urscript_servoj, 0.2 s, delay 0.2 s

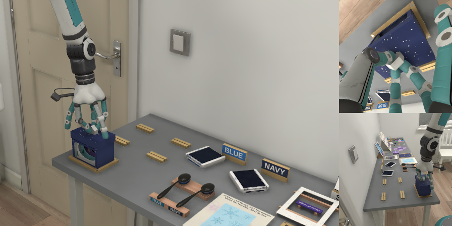R joints 0 31 130 -30 18 16, 454 -41 119, 4 -16 -99, 98 21 1, 11, tips 0 -14 146, 89 -29 145, 7 10 147, -8 11 146, -90 -29 145. Torso joints 811. Camera -200 -1191 772, 59 70 -41, 78 -63 4
servoj([0.0062, 0.5469, 2.2695, -0.5169, 0.3224, 0.2751])
rq_move(238)
set_thumb([0.000, -0.014, 0.146])
set_index([0.089, -0.029, 0.145])
set_middle([0.007, 0.010, 0.147])
set_ring([-0.008, 0.011, 0.146])
set_little([-0.090, -0.029, 0.145])
set_torso([0.811])

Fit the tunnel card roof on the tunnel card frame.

servoj([0.0077, 0.5682, 2.2638, -0.5421, 0.3081, 0.2998])
rq_move(239)
set_thumb([0.000, -0.015, 0.147])
set_index([0.090, -0.029, 0.144])
set_middle([0.007, 0.011, 0.147])
set_ring([-0.008, 0.012, 0.146])
set_little([-0.089, -0.029, 0.145])
